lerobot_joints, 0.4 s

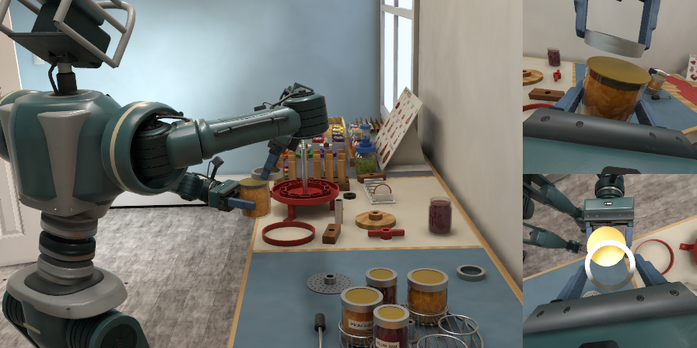R joints 98 38 -99 80 -58 81 -78, 500 -141 250, -20 38 -90, 89 46 0, 83. L joints 56 25 -87 88 4 13 -126, 482 -115 167, 25 -97 -8, -97 -25 0, 81. Torso joints 462. Base. Camera -719 -1131 699, 74 61 -28, 63 -78 -5
{"right_j1.pos": 98.2, "right_j2.pos": 37.9, "right_j3.pos": -99.1, "right_j4.pos": 80.4, "right_j5.pos": -58.2, "right_j6.pos": 81.5, "right_j7.pos": -78.1, "right_grip.pos": 75, "left_j1.pos": 56.5, "left_j2.pos": 25.0, "left_j3.pos": -87.0, "left_j4.pos": 87.5, "left_j5.pos": 4.4, "left_j6.pos": 12.8, "left_j7.pos": -126.0, "left_grip.pos": 74, "t1.pos": 462.4, "forward.pos": 0.0, "left.pos": 0.0, "turn_left.pos": 0.0}

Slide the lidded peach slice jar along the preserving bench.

{"right_j1.pos": 98.3, "right_j2.pos": 38.0, "right_j3.pos": -99.1, "right_j4.pos": 80.6, "right_j5.pos": -58.2, "right_j6.pos": 81.4, "right_j7.pos": -78.1, "right_grip.pos": 66, "left_j1.pos": 58.6, "left_j2.pos": 19.3, "left_j3.pos": -88.6, "left_j4.pos": 81.1, "left_j5.pos": 8.8, "left_j6.pos": 13.4, "left_j7.pos": -128.6, "left_grip.pos": 65, "t1.pos": 462.8, "forward.pos": 0.2, "left.pos": 0.1, "turn_left.pos": 0.0}
